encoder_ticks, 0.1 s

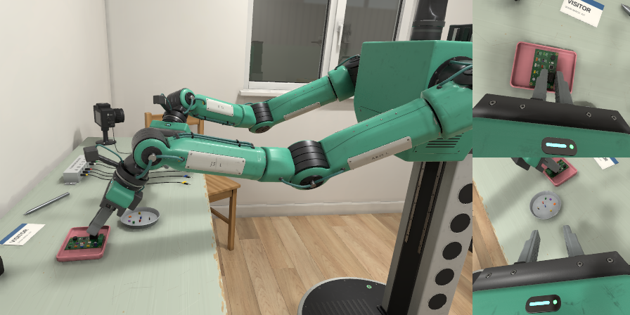R joints 59 19 -50 73 -105 63 -30, 764 -13 108, 29 67 -68, 92 -40 0, 40. L joints 56 -19 29 54 -30 -67 172, 882 194 37, 57 3 -82, 6 -100 1, 13. Torso joints 590. Camera 695 848 408, -16 -94 -31, -99 15 5
2723,2262,1478,2882,853,2770,1708,40,2686,1836,2378,2664,1711,1284,4004,13,590

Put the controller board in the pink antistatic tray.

2724,2263,1478,2882,853,2770,1708,40,2674,1820,2364,2737,1715,1228,3986,13,589
